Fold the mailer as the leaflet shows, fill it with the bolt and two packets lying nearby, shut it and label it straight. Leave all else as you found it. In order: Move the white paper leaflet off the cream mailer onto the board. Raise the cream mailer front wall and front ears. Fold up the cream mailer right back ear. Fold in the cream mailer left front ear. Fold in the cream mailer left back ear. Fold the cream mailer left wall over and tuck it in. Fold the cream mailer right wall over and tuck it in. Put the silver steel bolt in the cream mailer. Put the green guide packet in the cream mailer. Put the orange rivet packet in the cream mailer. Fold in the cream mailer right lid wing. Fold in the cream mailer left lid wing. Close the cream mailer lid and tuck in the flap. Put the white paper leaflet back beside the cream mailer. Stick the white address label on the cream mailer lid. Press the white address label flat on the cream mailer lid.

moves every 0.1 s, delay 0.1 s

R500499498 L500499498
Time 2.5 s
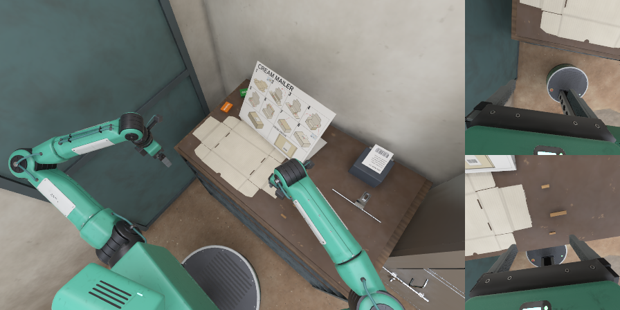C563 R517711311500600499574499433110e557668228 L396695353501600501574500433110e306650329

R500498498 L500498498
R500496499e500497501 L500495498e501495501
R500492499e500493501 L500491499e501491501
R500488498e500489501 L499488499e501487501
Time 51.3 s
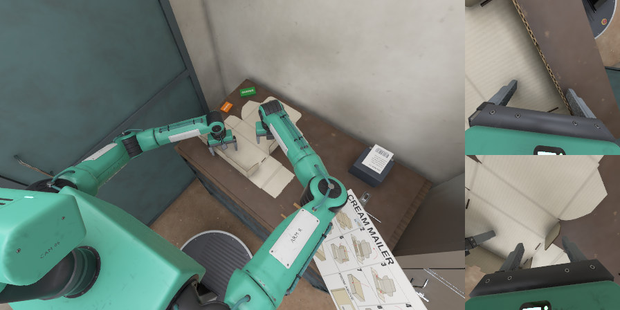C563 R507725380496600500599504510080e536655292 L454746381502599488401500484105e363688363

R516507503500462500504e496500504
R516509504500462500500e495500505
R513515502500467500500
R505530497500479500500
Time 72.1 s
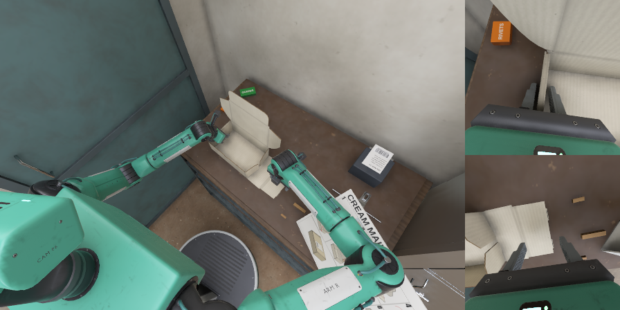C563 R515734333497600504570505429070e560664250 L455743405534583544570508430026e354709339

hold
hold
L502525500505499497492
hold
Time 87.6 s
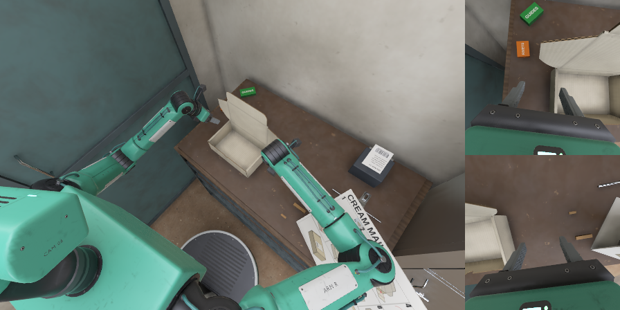C563 R515716339511599513574500433071e557668252 L444714411535589530566500424073e349700351

hold
L499499498
L498499497
R499500499
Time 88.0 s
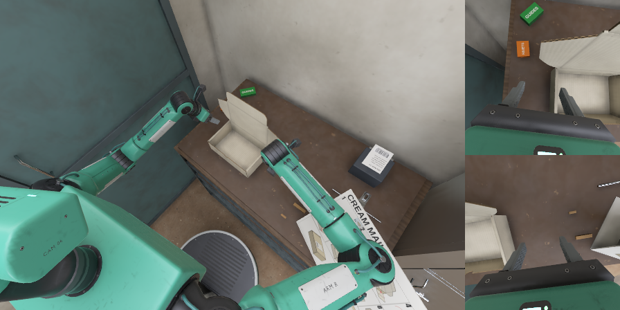C563 R515716339511599513574500433071e557668252 L444714411535589530566500424073e349700351

hold
hold
hold
Re503490503
Re508476506
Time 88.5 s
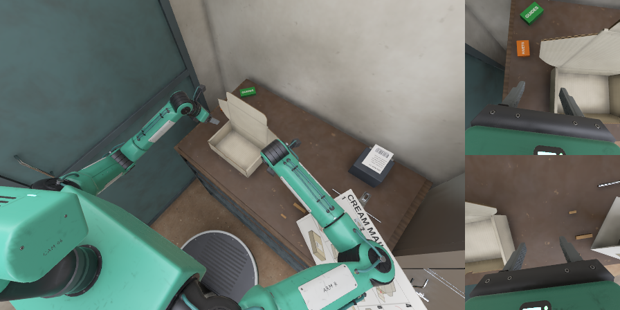C563 R514716339511599513574500433071e557668252 L443714411535589530566500425073e349700351

Re510467509
Re509466509
Re507466510
R499499499e505466511
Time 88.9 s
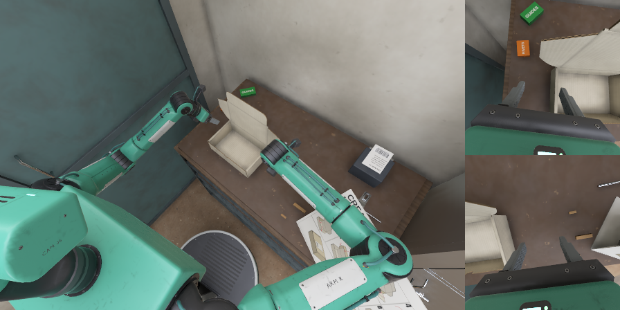C563 R515716339512599513574500433071e561655254 L444714411535589530566500425073e349700351

Re503465512
Re501464513
Re500464512
R499499499e497463514
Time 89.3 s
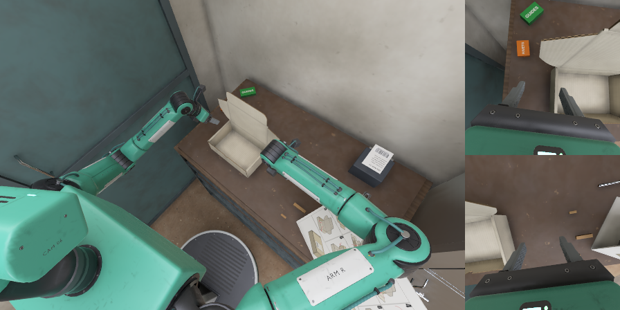C563 R514716339512598513574500433071e563639259 L444714411535589530566500425073e349700351

Re495464515
Re493466514
Re490465515 Le499497502
Re488463516
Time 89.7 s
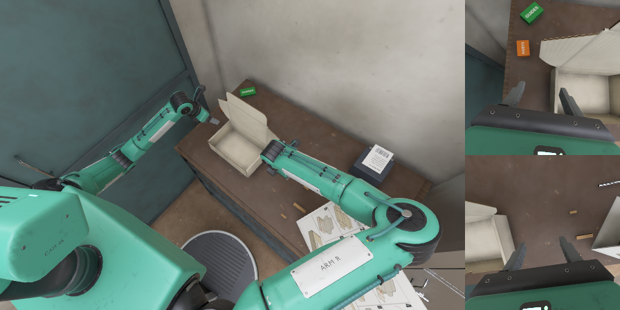C563 R514716338512598513574500433071e561623265 L444714411535589530566500425073e349700351

Re490474512
hold
hold
hold
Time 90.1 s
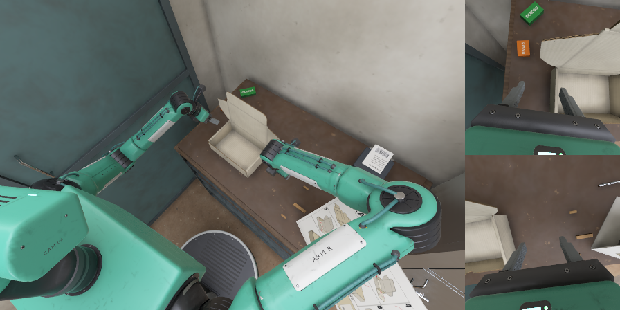C563 R514716339512598513574500433071e558612270 L443714411535589530566500425073e348700351

R522500498498500502500e512513483
R545500498495499504500e519519471
R555501496494499505500e516513472
R554500497494500505500e510507480
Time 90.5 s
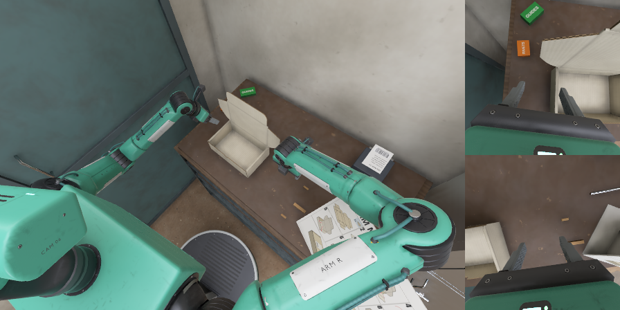C563 R527716338507599508575500433071e562616263 L443714411535589530566500425073e348699351

R552499498494500505500e507506485
R551499498495500505500e505508490
R551500498495500504500e503508494
R552500497494499504500
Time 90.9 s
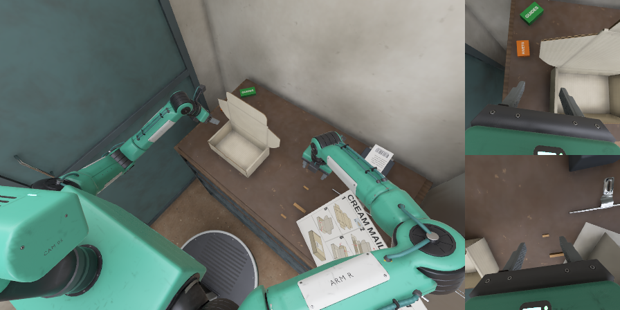C563 R551716337499600500574501433071e566619254 L444714411535589530566500425073e348699351

R552500497494499504500
R552501495495500504500
R550504490495500504500
R548508484495500503500e497513506
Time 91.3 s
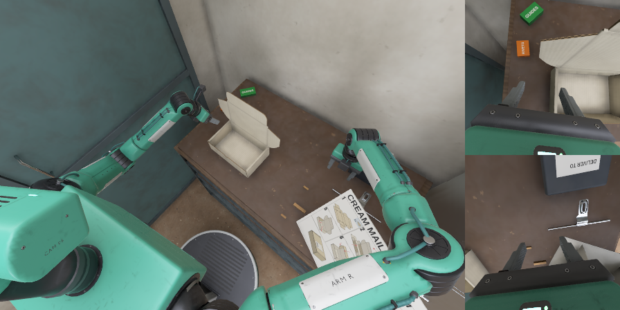C563 R574717335492599492575501434071e566624253 L444714411535589530566500425073e348700351

R542513476497500502500e500512501
R535517469498500501500
R526520465499501500500
R518518468500501500500
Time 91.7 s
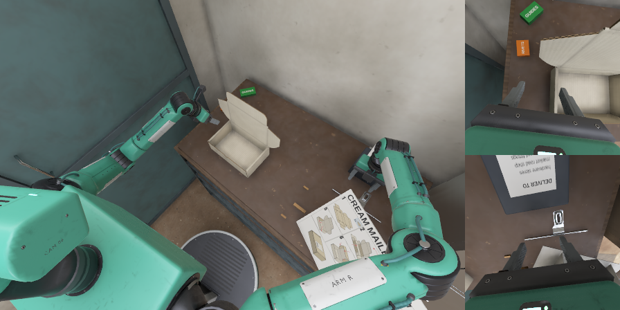C563 R592724323488598487575500434071e567630251 L444714411535589530566500425073e348700351

R510514476
R505507488
R501502496
hold
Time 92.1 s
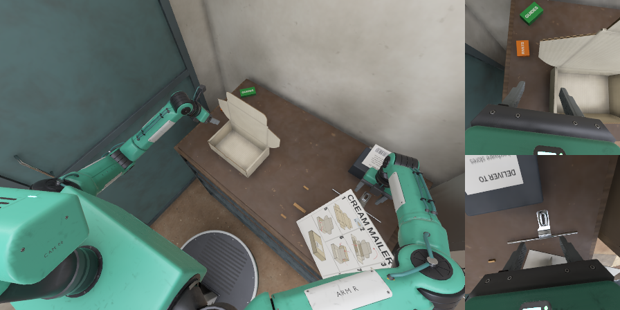C563 R596729314488598487574501433071e569633245 L444714411535589531566500425073e348699351

R498498499
hold
R499502498500501500497
R499519496
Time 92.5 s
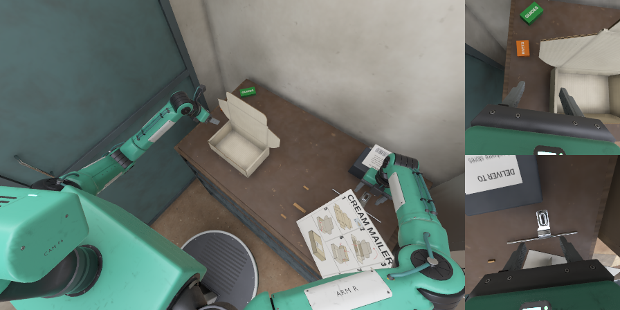C563 R596729314488598487574500433069e569633244 L444714411535589530566500425073e348699351

R498536494500501500487e494519511
R497537494
R497527496
R497513497
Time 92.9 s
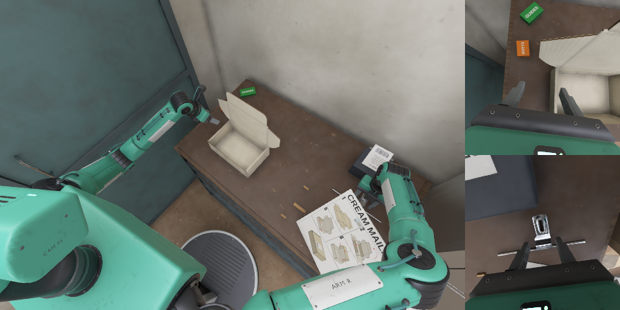C563 R596742313487598487573501432054e567639247 L444714411535589530566500425073e348699351

hold
hold
R499500499500500500460
R499500499500499500460
R499500499500500499460
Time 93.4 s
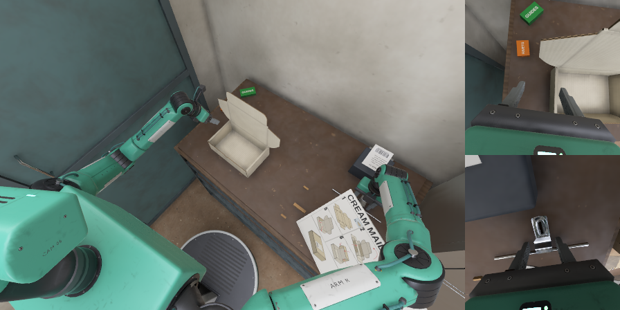C563 R596745312487598488573501432054e567641247 L444714411535589530566500425073e348699351

hold
R499500499499500500500
R499500499499500500466
hold
